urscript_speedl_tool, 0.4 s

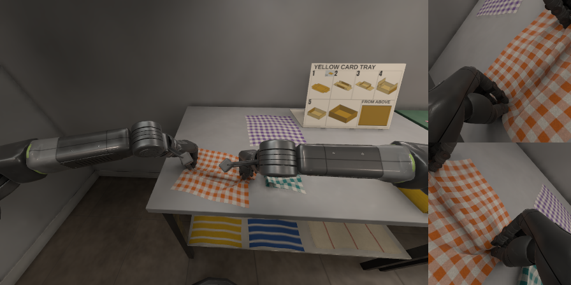R 100 415 297, 1 100 -1, -12 1 99, 0, tips 15 41 125, 22 51 126, 3 48 125, -12 47 122, -28 49 109. L -91 415 341, 0 100 0, -55 0 -84, 0, tips 16 -42 125, 22 -54 126, 3 -45 124, -13 -47 122, -28 -49 109. Base. Head 3 32. Camera 1273, -1 66 75, 100 1 0

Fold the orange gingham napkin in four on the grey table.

speedl(in_tool([0.001, -0.004, -0.070, 0.00, 0.00, 0.00]), a=5) # right
rq_move(255) # right
set_thumb([0.000, 0.000, 0.000]) # right
set_index([0.000, 0.000, 0.000]) # right
set_middle([0.000, 0.000, 0.000]) # right
set_ring([0.000, 0.000, 0.000]) # right
set_little([0.000, 0.000, 0.000]) # right
speedl(in_tool([-0.001, 0.001, -0.071, 0.00, 0.00, 0.00]), a=5) # left
rq_move(255) # left
set_thumb([0.000, 0.000, 0.000]) # left
set_index([0.000, 0.000, 0.000]) # left
set_middle([0.000, 0.000, 0.000]) # left
set_ring([0.000, 0.000, 0.000]) # left
set_little([0.000, 0.000, 0.000]) # left
set_base([0.000, 0.000, 0.000])
set_head([0.00, 0.00])
